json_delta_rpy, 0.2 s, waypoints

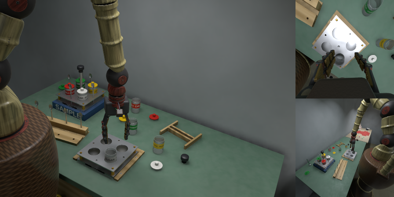R 431 -138 126, 0 -1 -100, 82 -58 1, 72. Base. Camera -297 -838 896, 69 52 -50, 64 -77 8

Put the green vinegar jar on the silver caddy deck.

{"arm": {"position": {"x": 48.1, "y": 19.9, "z": 4.3}, "rotation": {"roll": 0.2, "pitch": -0.1, "yaw": 0.0}}, "base": {"forward": 0.1, "left": 0.0, "turn_left": 0.0}}
